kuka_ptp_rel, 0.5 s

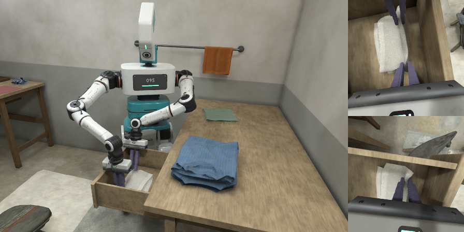R joints 69 34 -89 74 -100 74 -112, 521 -203 679, -3 6 -100, -46 -89 -4, 14. L joints 78 -9 -114 89 -121 67 83, 373 -128 683, 27 -11 -96, -46 -89 -3, 13. Torso joints 291. Base. Camera 1424 -175 1432, -90 23 -38, 23 97 3

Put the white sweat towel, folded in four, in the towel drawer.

R: PTP_REL {A1 0.09, A2 0.05, A3 0.02, A4 0.10, A5 0.05, A6 0.10, A7 0.05}
R: GRIP(26.0)
L: PTP_REL {A1 0.09, A2 0.04, A3 0.10, A4 0.11, A5 0.07, A6 0.09, A7 -0.01}
L: GRIP(26.3)
